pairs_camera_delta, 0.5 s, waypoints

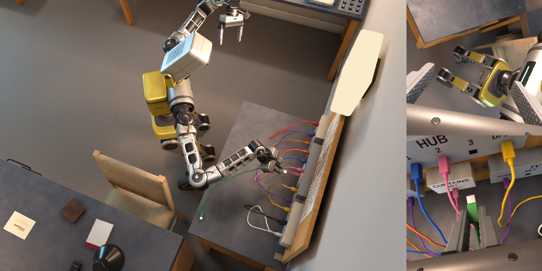R 364 162 1662, 62 51 60, -35 86 -37, 14. L 130 -470 1717, -5 86 51, -80 27 -53, 110. Base. Camera 1823, -8 -43 -90

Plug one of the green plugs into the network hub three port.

R: position x=+56 y=+32 z=-16 rotation rx=-0.8 ry=+1.3 rz=+2.2 grip=-14 | L: position x=+0 y=+0 z=+0
